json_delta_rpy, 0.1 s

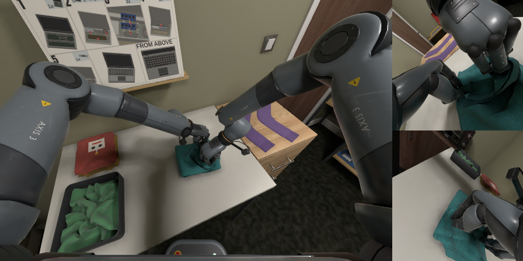R 460 -60 45, 1 1 -100, -26 97 1, 0, tips 16 37 124, 24 51 125, 6 52 126, -13 47 121. L 568 -26 39, 2 -3 -100, -32 95 -3, 1, tips 15 -34 124, 24 -52 125, 6 -52 126, -13 -48 121. Base. Head 0 49. Camera 128 0 639, 66 0 -75, 0 -100 0

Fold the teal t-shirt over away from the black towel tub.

{"right": {"position": {"x": 0.1, "y": -0.9, "z": -0.5}, "rotation": {"roll": -0.4, "pitch": 0.0, "yaw": 0.0}, "thumb": {"thumb_x": -2.0, "thumb_y": -20.0, "thumb_z": 8.0}, "index": {"index_x": 1.5, "index_y": 16.6, "index_z": 5.0}, "middle": {"middle_x": 0.0, "middle_y": 11.5, "middle_z": 3.0}, "ring": {"ring_x": -1.0, "ring_y": 8.2, "ring_z": 0.5}}, "left": {"position": {"x": 0.5, "y": -1.0, "z": -0.3}, "rotation": {"roll": -0.4, "pitch": 0.0, "yaw": 0.0}, "grip": 0.00, "thumb": {"thumb_x": -2.0, "thumb_y": 18.5, "thumb_z": 7.5}, "index": {"index_x": 1.5, "index_y": -16.5, "index_z": 5.0}, "middle": {"middle_x": 0.0, "middle_y": -12.5, "middle_z": 3.5}, "ring": {"ring_x": -1.0, "ring_y": -8.6, "ring_z": 0.5}}}
